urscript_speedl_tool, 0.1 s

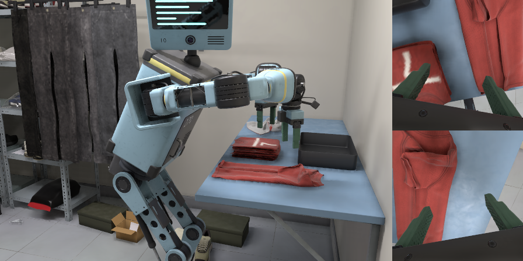R 339 361 1258, 4 100 -1, 17 -1 -99, 85. L 298 351 1502, 2 100 -2, -68 0 -73, 85. Base. Camera 1361, 0 25 97, 100 0 0

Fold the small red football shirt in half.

speedl(in_tool([0.045, 0.029, 0.034, 0.01, 0.07, -0.58]), a=5) # right
rq_move(66) # right
speedl(in_tool([0.110, -0.069, 0.029, 0.00, 0.04, 0.54]), a=5) # left
rq_move(66) # left
set_base([0.000, 0.000, 0.00])
